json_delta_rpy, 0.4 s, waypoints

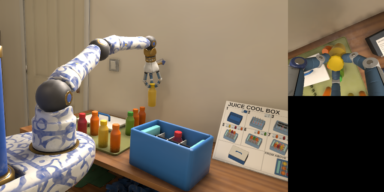R 745 19 295, 32 4 -95, -75 -60 -28, 28, tips 0 -23 145, 18 11 145, -18 10 144. Base. Camera -398 -619 493, 84 51 -20, 53 -85 6

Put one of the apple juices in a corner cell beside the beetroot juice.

{"arm": {"position": {"x": -103.9, "y": -95.1, "z": 16.7}, "rotation": {"roll": -0.7, "pitch": 1.2, "yaw": 6.2}, "grip": 0.09, "thumb": {"thumb_x": 0.0, "thumb_y": 23.4, "thumb_z": -12.6}, "index": {"index_x": -28.8, "index_y": -16.8, "index_z": -20.1}, "middle": {"middle_x": 27.9, "middle_y": -16.0, "middle_z": -19.0}}}
